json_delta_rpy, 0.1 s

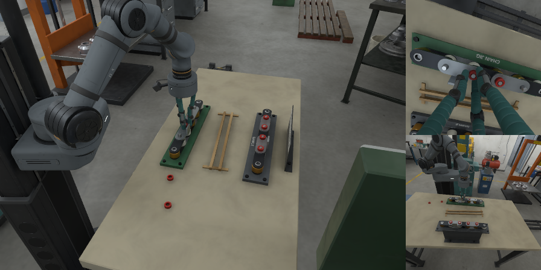R 413 193 923, 1 0 -100, -70 71 0, 20. Base. Camera 489 -710 1581, -1 78 -62, 100 0 -1

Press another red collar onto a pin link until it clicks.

{"arm": {"position": {"x": 0.0, "y": 0.9, "z": 6.6}, "grip": 0.09}}
